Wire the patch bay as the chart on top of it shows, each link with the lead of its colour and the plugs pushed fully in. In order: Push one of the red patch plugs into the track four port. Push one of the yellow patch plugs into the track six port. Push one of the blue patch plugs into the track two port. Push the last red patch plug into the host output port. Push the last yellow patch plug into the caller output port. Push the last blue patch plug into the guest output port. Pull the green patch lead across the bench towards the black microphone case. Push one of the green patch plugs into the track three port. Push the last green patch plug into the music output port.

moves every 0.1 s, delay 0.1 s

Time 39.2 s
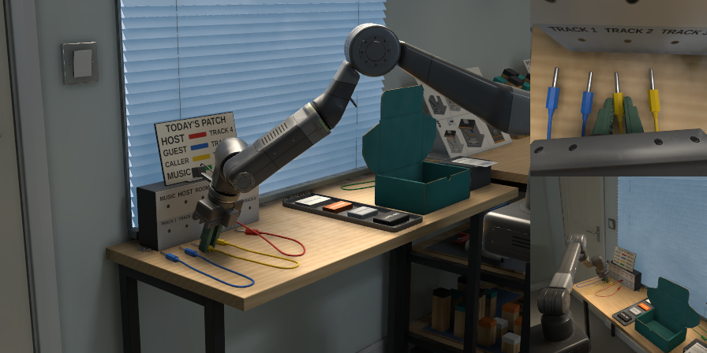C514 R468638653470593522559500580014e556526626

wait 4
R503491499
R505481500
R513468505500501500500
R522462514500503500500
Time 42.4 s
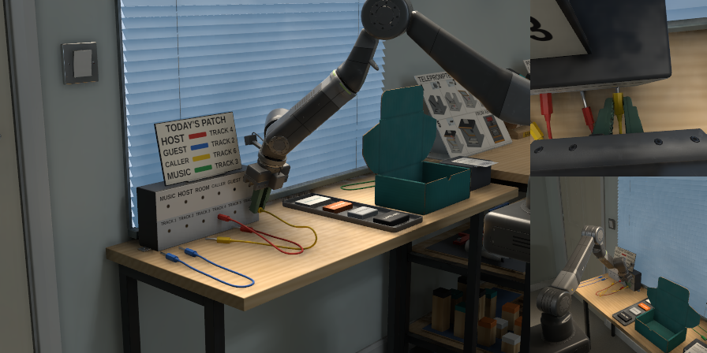C514 R495629701474593525569500572014e567510654

hold
hold
R498498502501500502500
R502499498500500501500
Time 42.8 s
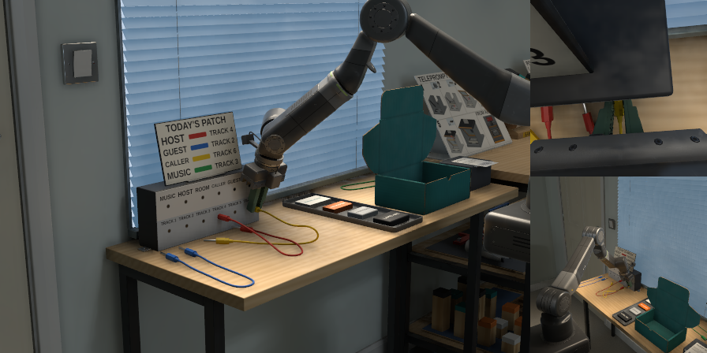C514 R494629703474593525569500572013e566511655

R503499497
R503499498500500500500
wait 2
R501498500500500500500
hold
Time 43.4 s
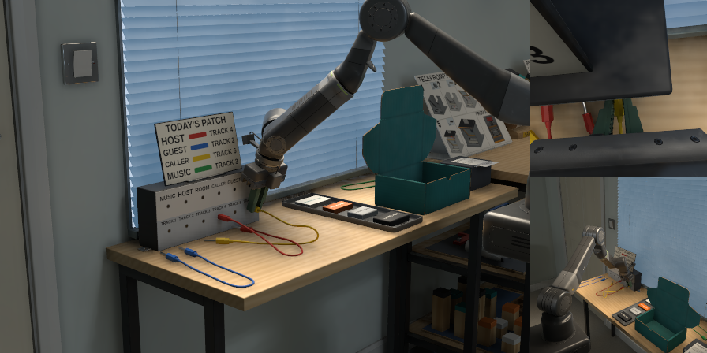C514 R494629703473593526569500572013e567510654

hold
hold
R501499500
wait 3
R501499500500500500517
hold
hold
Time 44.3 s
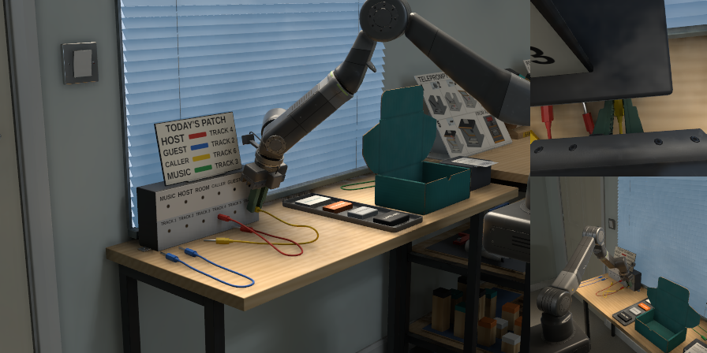C514 R494629703474593526569500572013e567511654

hold
hold
hold
R502497499
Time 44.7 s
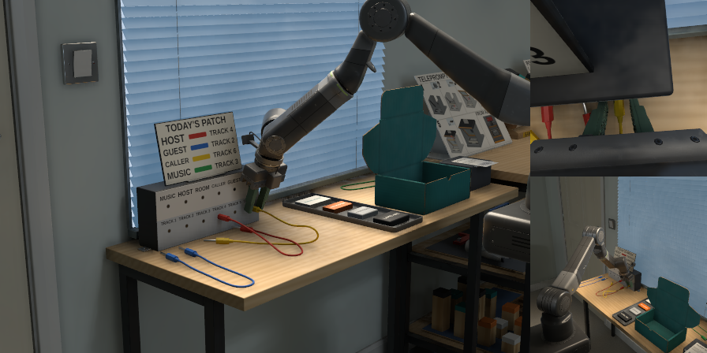C514 R494629703474593526569500572030e567511654

R505491494499500500500
R505486487
R496486473
R485491458500501500500
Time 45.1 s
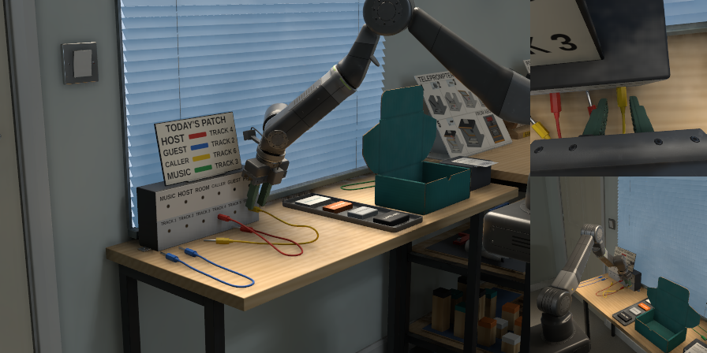C514 R494625699474593525569500572030e568508653

R477495450501502500500
R474498447500503500500
R473499446
R473499446500502501500
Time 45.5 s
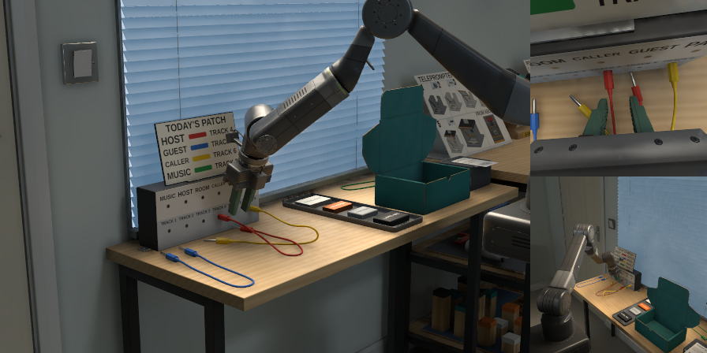C514 R483624676475593526571500570030e565508640

R473499447501502501500
R473499447500502501500
R475500449500502500500
R477499455500502500500
